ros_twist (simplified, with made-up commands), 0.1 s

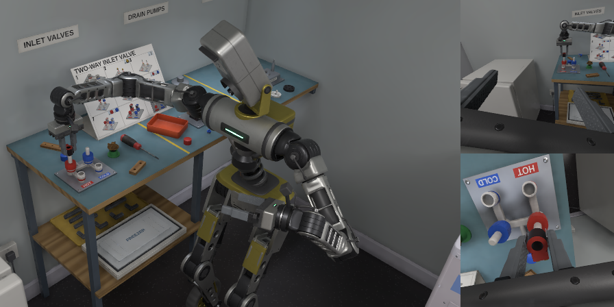R 400 -509 113, 0 0 -100, 100 -2 0, 29. L 388 229 304, 28 -96 -7, -91 -25 -34, 110. Base. Camera 1215 811 1154, -66 -49 -57, -64 76 8

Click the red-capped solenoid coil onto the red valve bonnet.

right_twist: {linear: {x: 0.003, y: 0.001, z: -0.065}, angular: {x: 0.00, y: 0.00, z: 0.00}}
right_gripper: {position: 0.015}
left_twist: {linear: {x: 0.000, y: 0.000, z: 0.000}, angular: {x: 0.00, y: 0.00, z: 0.00}}
left_gripper: {position: 0.110}
cmd_vel: {linear: {x: 0.000, y: 0.000}, angular: {z: 0.00}}
